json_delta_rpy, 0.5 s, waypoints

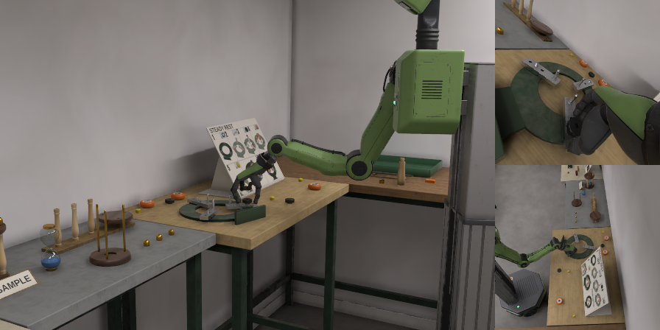R 601 -201 36, 0 0 -100, 99 -14 0, 46, tips 15 16 124, 24 77 125, 6 77 125, -10 40 66. Base. Camera 377 1797 537, 11 -98 -18, -99 -11 1

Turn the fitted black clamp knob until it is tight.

{"arm": {"position": {"x": -1.2, "y": 1.2, "z": 0.7}, "rotation": {"roll": -4.1, "pitch": 0.6, "yaw": 6.3}, "grip": 0.47, "thumb": {"thumb_x": 0.0, "thumb_y": 0.8, "thumb_z": 0.1}, "index": {"index_x": -0.2, "index_y": 0.1, "index_z": 0.7}, "middle": {"middle_x": 0.1, "middle_y": -0.6, "middle_z": 0.1}, "ring": {"ring_x": 0.0, "ring_y": 0.0, "ring_z": 0.2}}}
